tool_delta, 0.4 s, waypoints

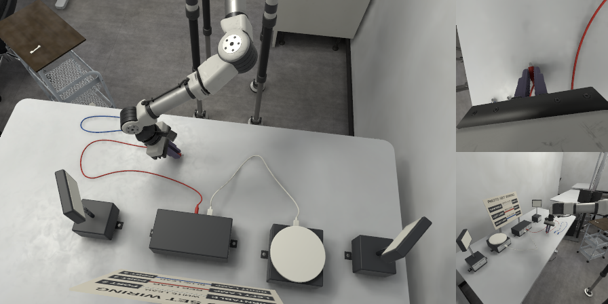R -162 1060 531, 47 88 -3, -7 0 -100, 10. Base. Camera 1089, 1 89 45, 100 -1 0

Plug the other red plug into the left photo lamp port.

R533500436501500500490 B500500500
